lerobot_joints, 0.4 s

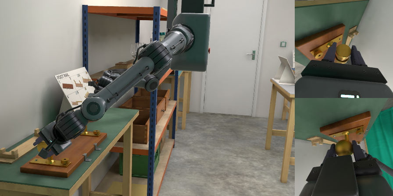R joints 33 -6 -48 76 -51 -36 -149, 448 256 946, 14 75 -64, -98 18 0, 53. L joints 38 82 -81 50 3 57 0, 449 708 949, 69 -42 -59, 64 0 77, 46. Torso joints 483. Base. Camera -82 1677 1367, 17 -96 -21, -98 -18 3
{"right_j1.pos": 33.1, "right_j2.pos": -6.0, "right_j3.pos": -48.5, "right_j4.pos": 76.5, "right_j5.pos": -51.2, "right_j6.pos": -35.9, "right_j7.pos": -149.2, "right_grip.pos": 56, "left_j1.pos": 38.3, "left_j2.pos": 82.1, "left_j3.pos": -80.9, "left_j4.pos": 50.4, "left_j5.pos": 3.2, "left_j6.pos": 56.7, "left_j7.pos": 0.4, "left_grip.pos": 49, "t1.pos": 483.3, "forward.pos": 0.0, "left.pos": 0.0, "turn_left.pos": 0.0}

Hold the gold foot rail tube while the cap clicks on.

{"right_j1.pos": 33.3, "right_j2.pos": -6.6, "right_j3.pos": -48.9, "right_j4.pos": 75.8, "right_j5.pos": -50.6, "right_j6.pos": -36.0, "right_j7.pos": -149.3, "right_grip.pos": 45, "left_j1.pos": 37.7, "left_j2.pos": 83.0, "left_j3.pos": -80.6, "left_j4.pos": 52.8, "left_j5.pos": 3.8, "left_j6.pos": 55.7, "left_j7.pos": 0.7, "left_grip.pos": 38, "t1.pos": 483.2, "forward.pos": 0.0, "left.pos": 0.0, "turn_left.pos": 0.0}
